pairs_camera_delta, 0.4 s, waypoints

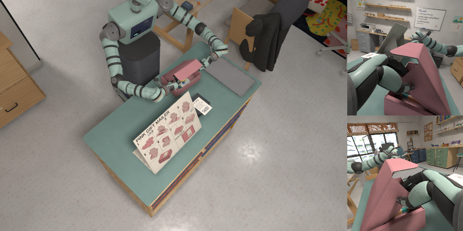R 4 -221 1564, 5 -50 87, 100 -4 -8, 11, tips 11 27 104, 20 49 104, 3 52 106. L 147 -328 1626, -86 19 47, 13 -81 58, 14, tips 10 -22 105, 19 -48 106, 5 -51 106. Base. Camera 2239, 5 -46 -89

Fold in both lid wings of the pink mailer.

R: position x=+0 y=-1 z=+1 rotation rx=-0.1 ry=+0.0 rz=+0.1 grip=+30 thumb thumb_x=+3 thumb_y=-17 thumb_z=-1 index index_x=-2 index_y=+14 index_z=+1 middle middle_x=+0 middle_y=+11 middle_z=-1 | L: position x=-1 y=-1 z=+0 rotation rx=+0.1 ry=-0.7 rz=+0.2 grip=+29 thumb thumb_x=+4 thumb_y=+15 thumb_z=-1 index index_x=-1 index_y=-15 index_z=+0 middle middle_x=-1 middle_y=-13 middle_z=+0 | base forward=+0 left=+0 turn_left=+0.0
